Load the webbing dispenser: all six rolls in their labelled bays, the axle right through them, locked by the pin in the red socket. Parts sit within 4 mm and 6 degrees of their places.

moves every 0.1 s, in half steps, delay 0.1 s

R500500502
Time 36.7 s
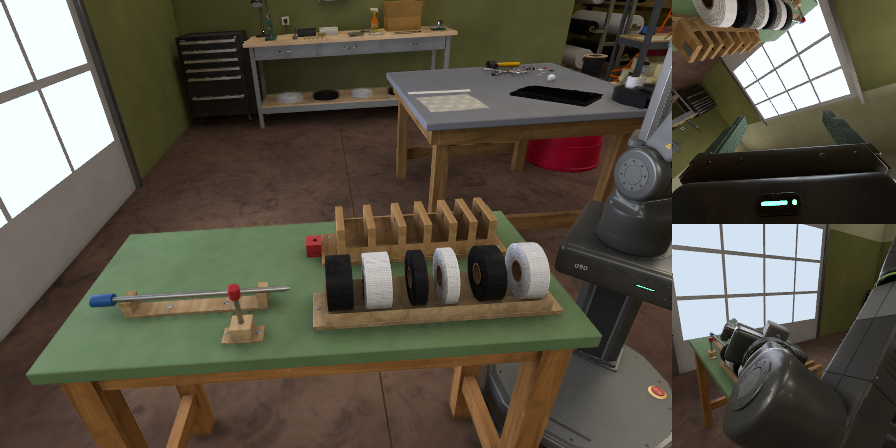C531 R631555377409507541460460418110e679495424

B498498500
B492494501
B484489502
B476483502
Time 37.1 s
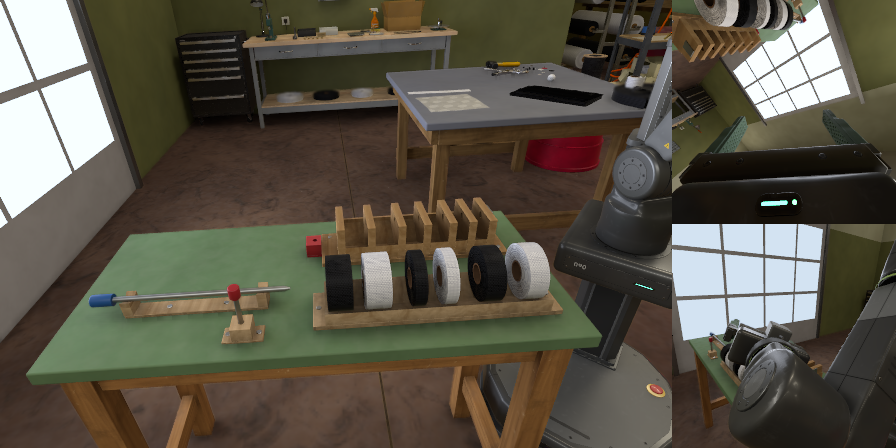C531 R631556379409507540460460417110e679495426

B469477503
B463473504
B458469504
R500498502 B454466504
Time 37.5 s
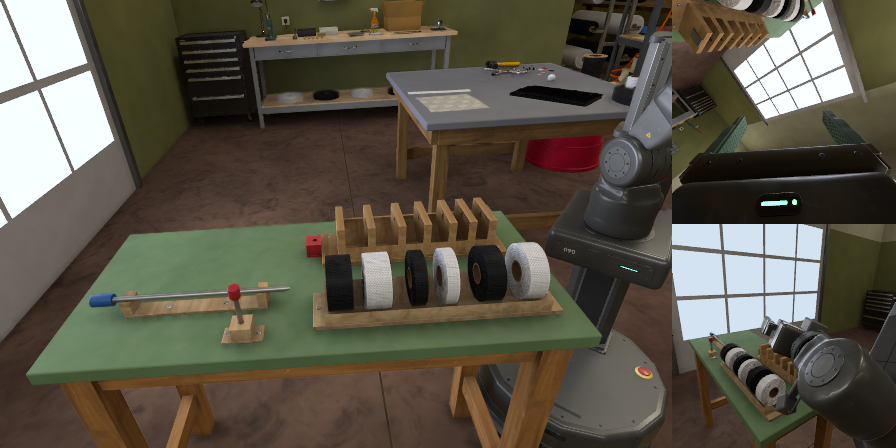C531 R633555397408507540461460417110e681495442

B450463505
B447461505
B446460505
B446460505
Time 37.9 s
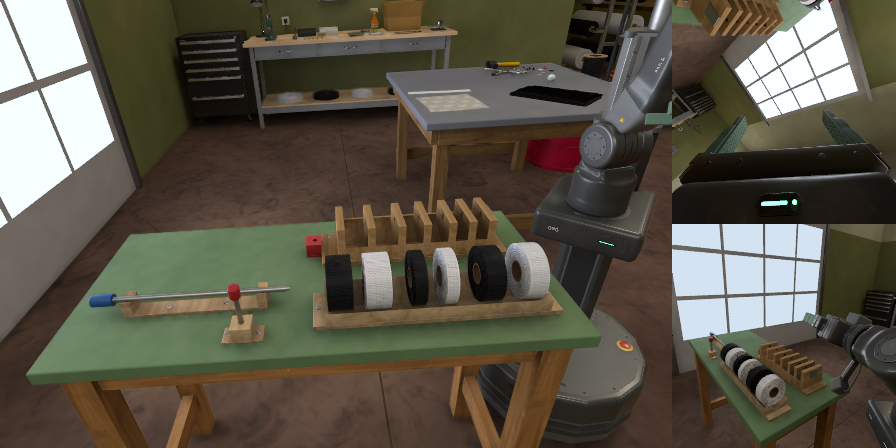C531 R636555425408507538462460417110e683495469

B447460506
B449462505
B453465505
B457468504
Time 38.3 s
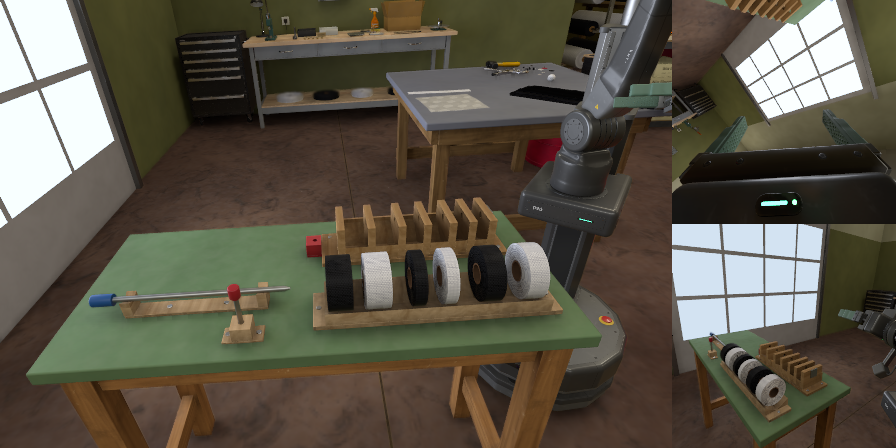C531 R639555453407507537464460416110e684495498

B462472504
B467476503
B474481503
B481486502
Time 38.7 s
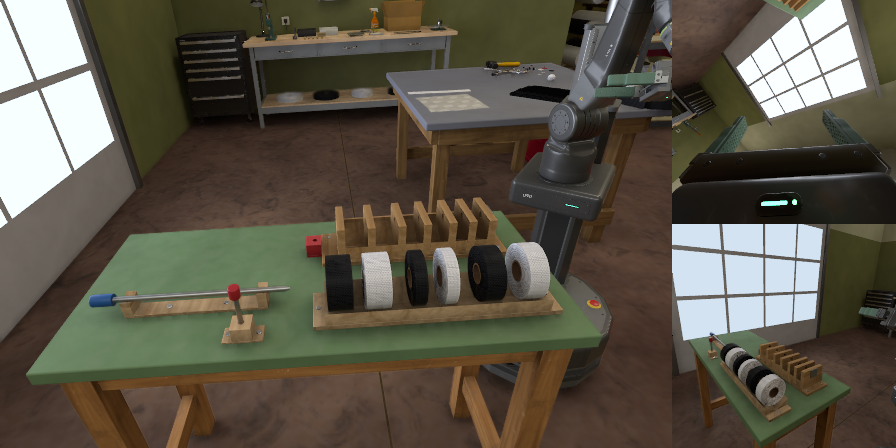C531 R640555473407507536465460416110e686495520

B489492501
B497497500
B502496501
B504491504
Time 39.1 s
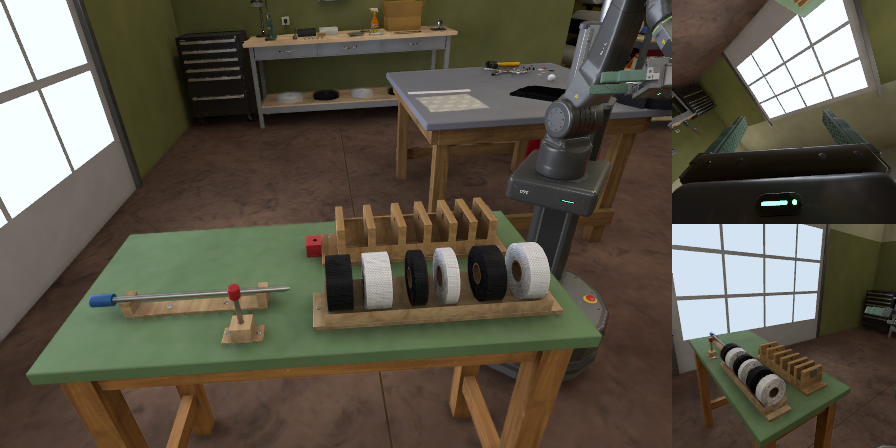C531 R640555477407507535465460415110e686495527

B505483506
B506477508
B508471511
B510466513
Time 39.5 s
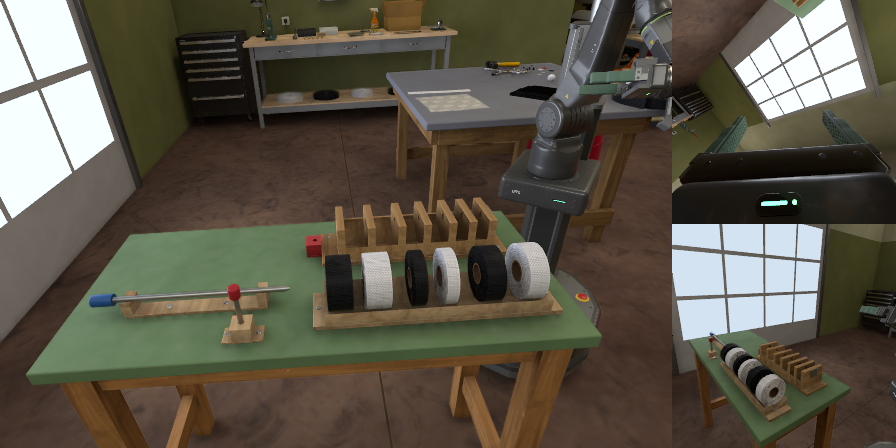C531 R634555479406507533467460415110e680495529

B512461515
B514456517
B516452518
B517447520
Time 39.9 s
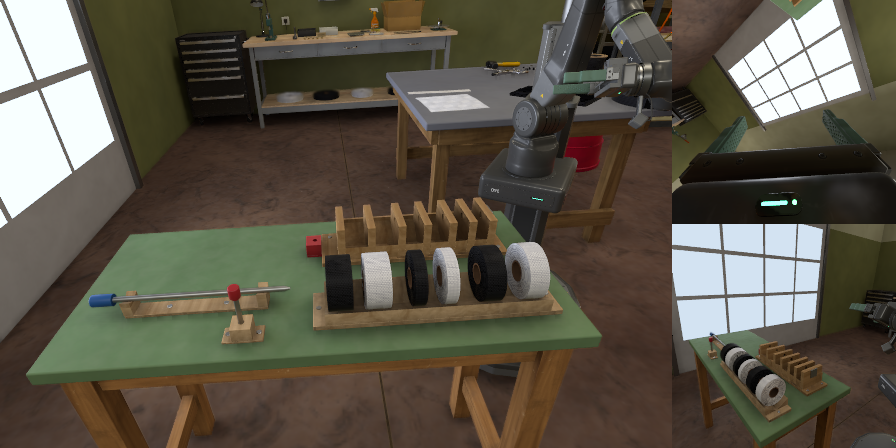C531 R621555483404507529471460413110e665495535

B518444521
B519440523
B520438524
B521436524
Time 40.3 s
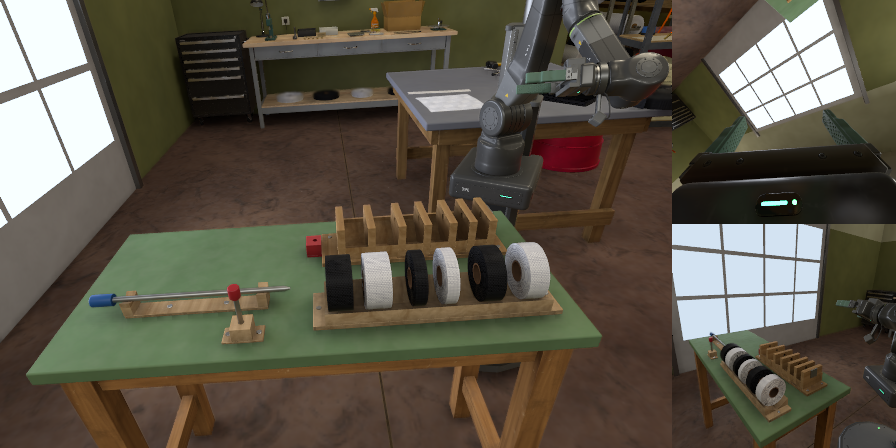C531 R601555487403507522477460411110e643495541

B521434525
B522432526
B522432526
B522432525
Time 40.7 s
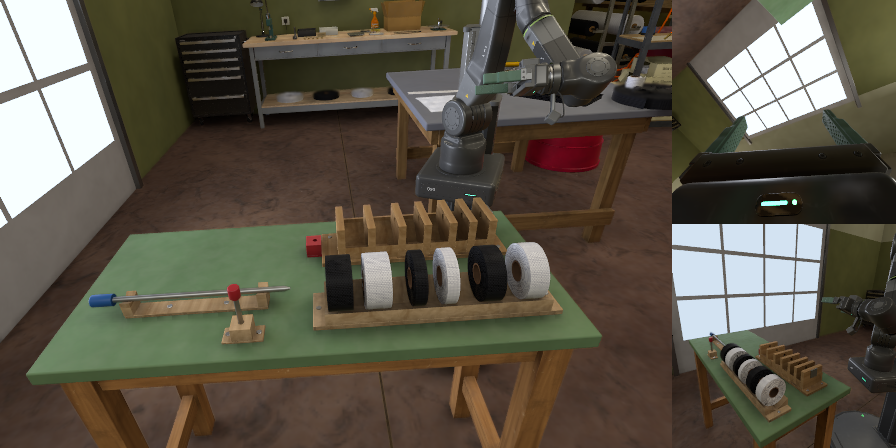C531 R575555491401507513485460410110e609495549

B522433525
B521434525
B521435525
B520437524
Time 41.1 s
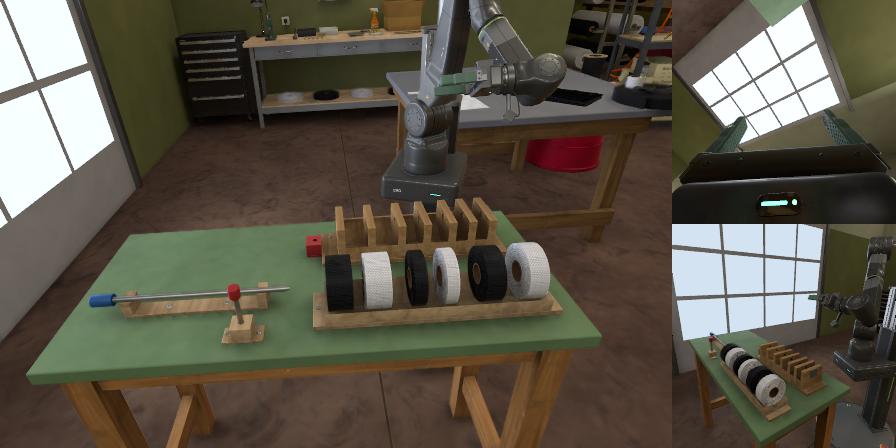C531 R555555492400507507491460409110e588495552

B519440523
B518444521
B517448520
B516452518
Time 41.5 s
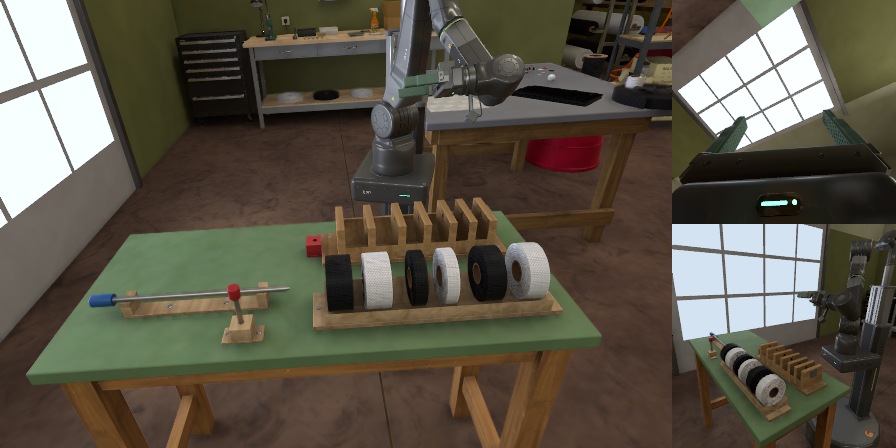C531 R535555492400507500497460409110e562495554

B514456517
B512461515
B510466513
B509471511
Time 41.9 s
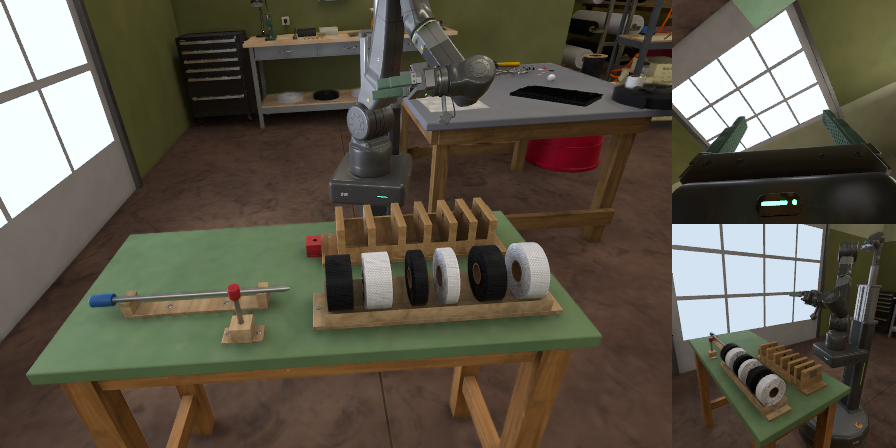C531 R520555490400507495502460409110e544495554

B507477508
B505484506
B503490504
hold
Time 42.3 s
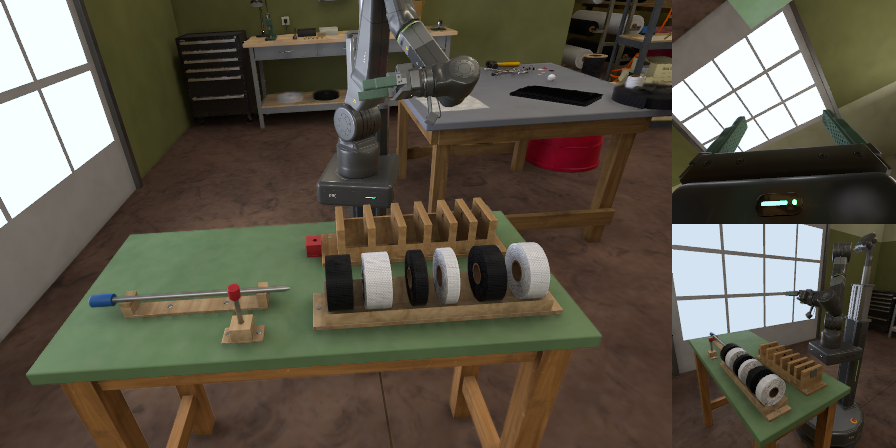C531 R513555490401507492504460409110e534495554

hold
hold
hold
hold
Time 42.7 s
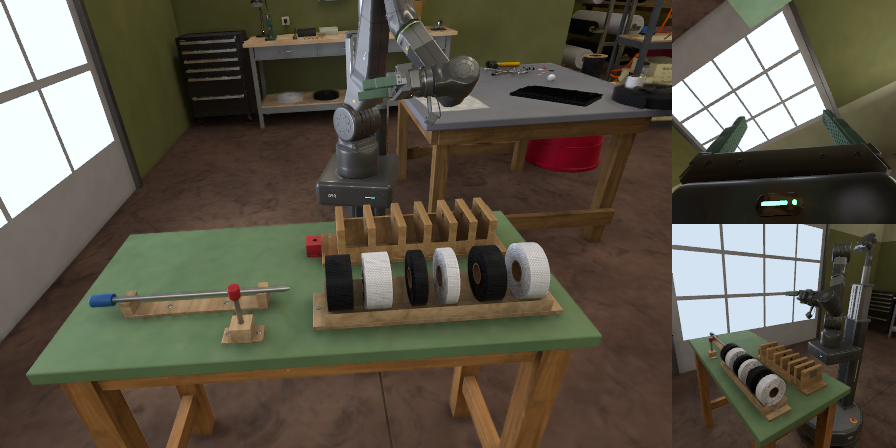C531 R513555490401507492504460409110e533495554

R493514497500502492460
R488532490499504484460
R483548483501506476460
R480560478500506469500
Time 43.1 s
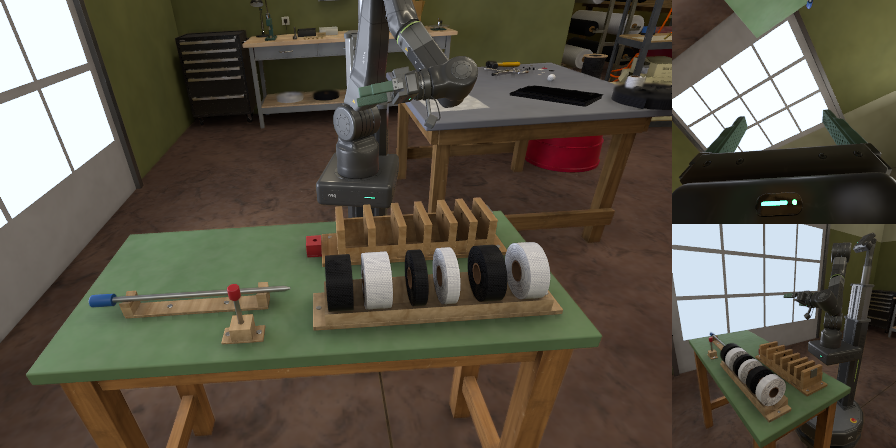C531 R511560488401515494499459409110e533495553

R480566476496508465460
R482566478497510463480
R486564477495508462500
R490564476493508464500
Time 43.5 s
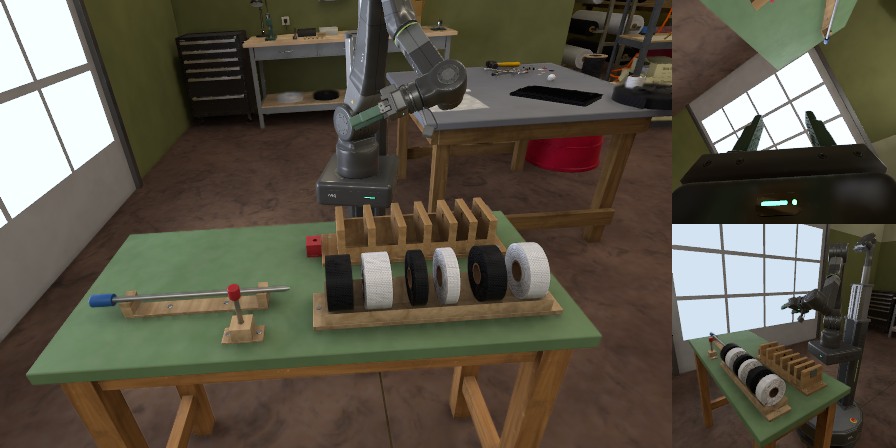C531 R507575483409540501482461410061e532496549

R495560475492510466500
R497558475490510466500
R499554473488510465500
R501552474488512465500
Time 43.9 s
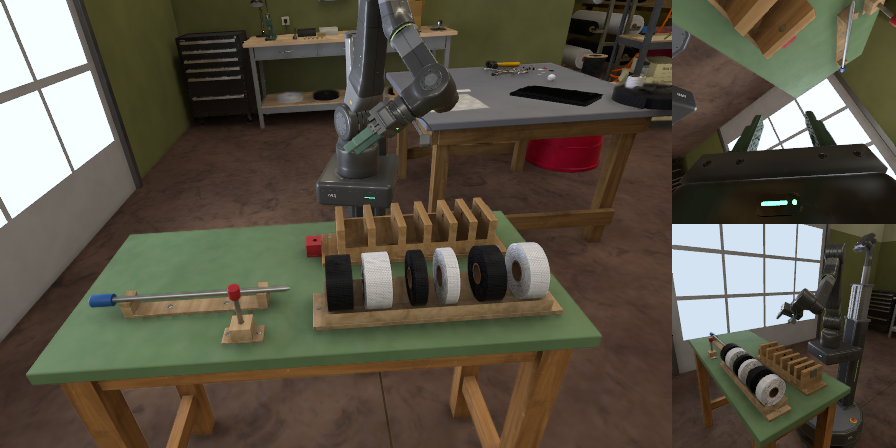C531 R506588477422563504465462415061e530497545

R504548470486512467500
R506544469484512468500
R506540467484514468500
R507536465484514468500
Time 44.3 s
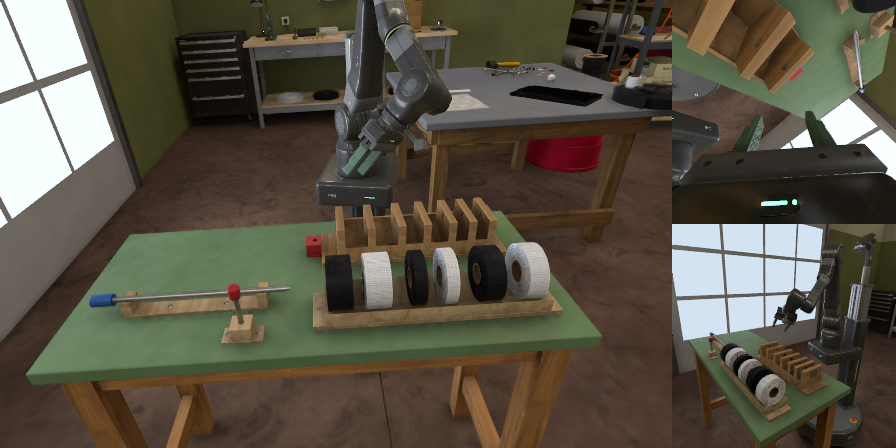C531 R507599470441581503447464423061e528498541

R505532462481514470500
R505528460481514472500
R506526458481514472500
R504522456479514472500
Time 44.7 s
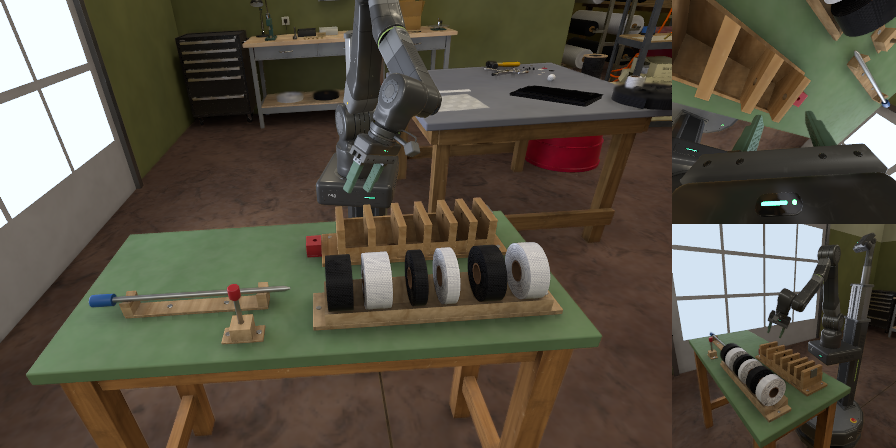C531 R509606461460592497431468435061e526499537

R500516455479516474500
R499510453478516476500
R499508451478516476500
R497506451478518476500
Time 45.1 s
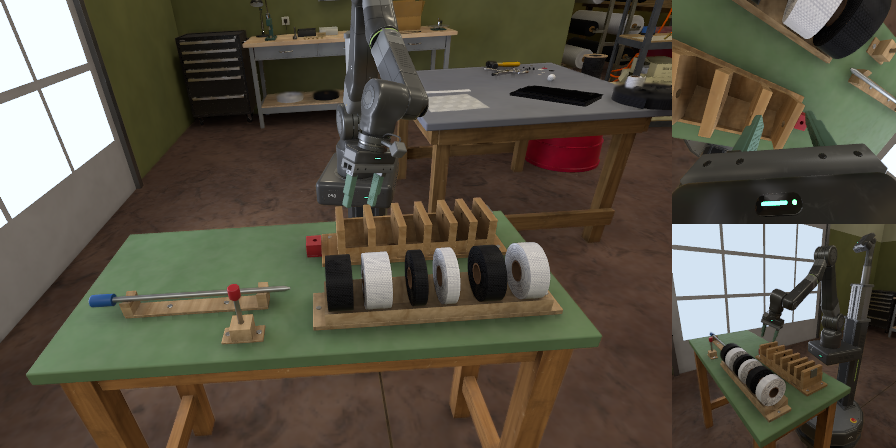C531 R509610448480597484417475450061e522500533

R491500449476518477500
R487496449475518479500
R485492450475518479500
R481490450475520479500
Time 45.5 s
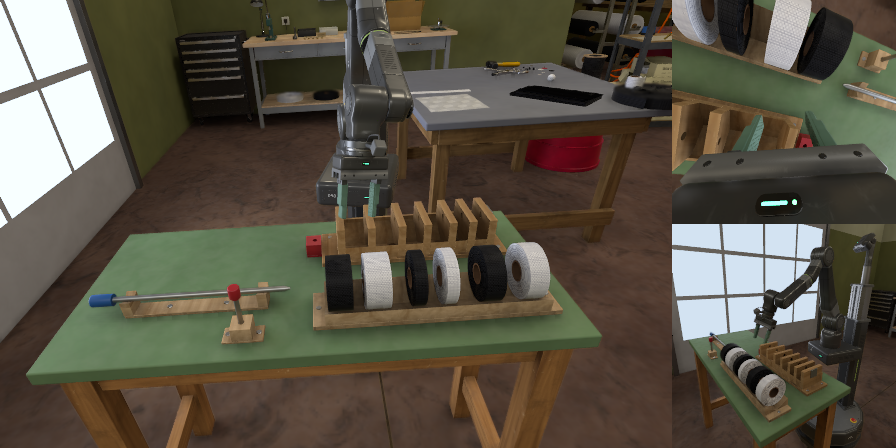C531 R508610438492595470408481465061e520501531

R477488449475520479500
R475484449475520481500
R471482450473520483500
R468480451475520483500
